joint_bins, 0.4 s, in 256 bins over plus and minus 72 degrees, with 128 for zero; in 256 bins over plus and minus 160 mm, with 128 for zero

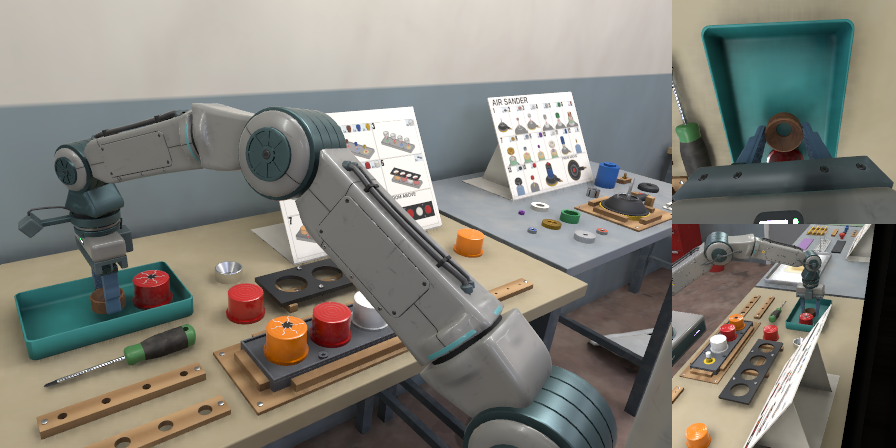R joints -16 51 14 59 -12 71 -64, 668 256 891, 1 -1 -100, 100 5 1, 50. Torso joints 431. Base. Camera -117 388 1351, 74 -55 -40, -57 -82 6

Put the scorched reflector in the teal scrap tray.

128 129 128 129 128 126 128 92 128 128 128 128
